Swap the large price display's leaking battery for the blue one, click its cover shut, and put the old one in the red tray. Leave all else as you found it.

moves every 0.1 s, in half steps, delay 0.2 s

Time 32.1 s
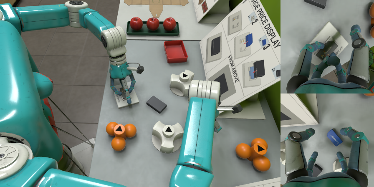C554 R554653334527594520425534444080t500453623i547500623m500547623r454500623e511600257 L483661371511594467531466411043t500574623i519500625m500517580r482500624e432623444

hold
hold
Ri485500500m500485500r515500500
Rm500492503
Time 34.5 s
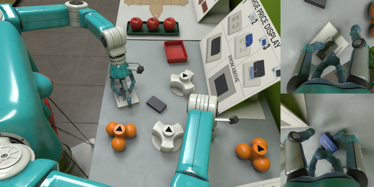C554 R555665331527594520425534443016t500454623i528500623m500483579r472500623e511605255 L483662371511594467531466411043t500574623i518500624m500517580r482500624e432623444

Ri490500501r510500501
hold
Ri489500500r512500500
Ri493500499r507500499
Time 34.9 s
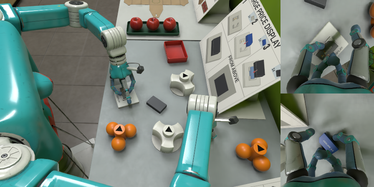C554 R555665331527594520425534443016t500454623i527500624m500483579r473500624e511605255 L483662371511594467531466411043t500574623i518500624m500517580r482500624e432623444

Ri494500498r506500498
Ri490500497r509500496
Ri487500495r512500494
Ri484500494r515500493
Ri483500492r518500491
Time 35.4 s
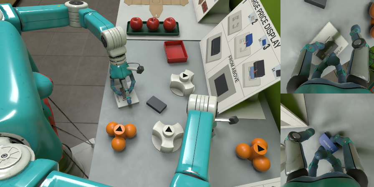C554 R555664331527594520425534443016t500454623i519500624m500483579r481500624e511605255 L483662371511594467531466411043t500574623i518500624m500517580r482500624e432623444

Ri482500492r518500491
Ri481500491
hold
R498496499 L498496499
R498486499 L498492499
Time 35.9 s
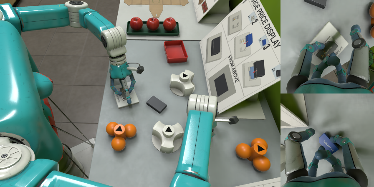C554 R555664331527594520425534443016t500454623i518500625m500483579r482500624e511605255 L483662371511594467531466411043t500574623i518500624m500517580r482500624e432623444

R498474499500502500500 L498484499
R497460501501510503500 L498482499
R492450503501520503500 L498480499
R486442506500528504500e502468510 L497476501503496499500
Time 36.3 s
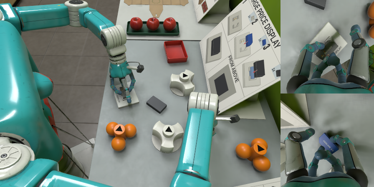C554 R555661331527594520424534445016t500454623i518500625m500483579r482500624e511604255 L483660371511594467531466411043t500574623i518500624m500517580r482500624e433622444

R477438511502534505500 L497470501505490498500
R466442515504534506500 L498460504508486497500
R459450520504534506500 L500454509508484497500
R455458524504534506500 L500452518509484495500
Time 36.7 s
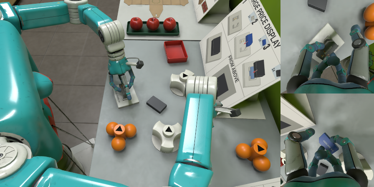C554 R552649333528595515413532464016t500454623i518500625m500483579r482500624e511598257 L483655372514595471535468412043t500574623i518500624m500517580r482500624e433619444

R449464526506534505500 L501454525509482495500
R445470526506534505500 L502458532508480497500
R444476528506536505500 L504462538506480496500
R443478530508534506500 L505468545506482496500
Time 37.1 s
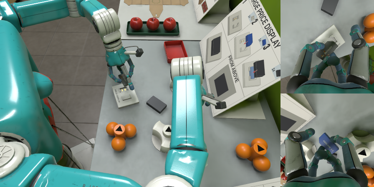C554 R543642338528595513406529485016t500454623i518500625m500483579r482500624e512594261 L484646376519596478544472415043t500574623i518500624m500517579r482500624e434612445

R443482530508534506500 L505472549506482496500
R443486530508534506500 L505478549505480498500
R440490531508534506500 L506482552504480497500
R440494531505534507500 L508486557504480497500
